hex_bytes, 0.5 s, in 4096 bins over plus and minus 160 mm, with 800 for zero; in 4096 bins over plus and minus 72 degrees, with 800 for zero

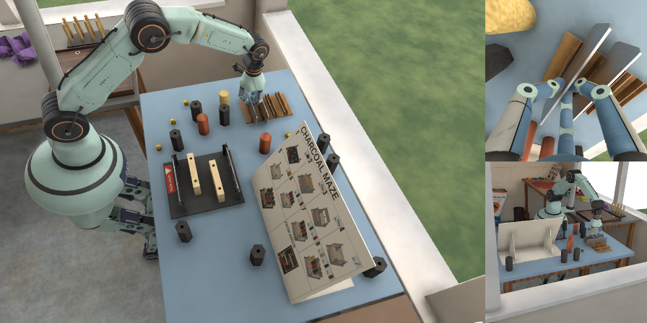R 47 876 851, -1 100 0, 97 1 26, 0, tips 0 -10 146, 6 4 146, -6 4 146. Base. Camera 932, 1 84 55, 100 -1 0

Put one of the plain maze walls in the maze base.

7276E4427808807718FFF8008008008017F180F800800800800800800
